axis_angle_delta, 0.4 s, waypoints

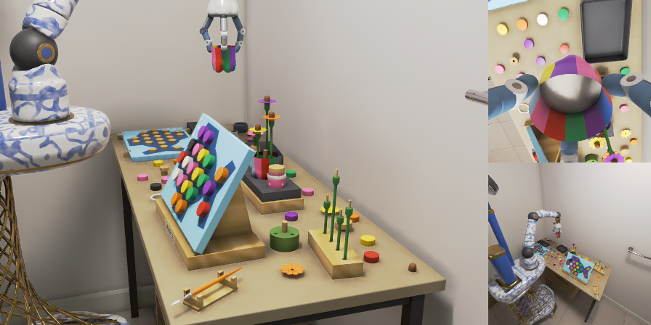R 562 67 353, -1 1 -100, 73 -68 -1, 65, tips 0 -40 147, 35 21 147, -35 20 147. Base. Camera 124 -1525 535, 28 91 -30, 95 -30 -1

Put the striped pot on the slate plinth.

position: 0.0 -0.1 0.0; gripper: 5.1; thumb: 0.0 1.0 -0.2; index: -1.1 -0.8 -0.3; middle: 1.0 -0.7 -0.2
base: 0.1 7.2 -0.1
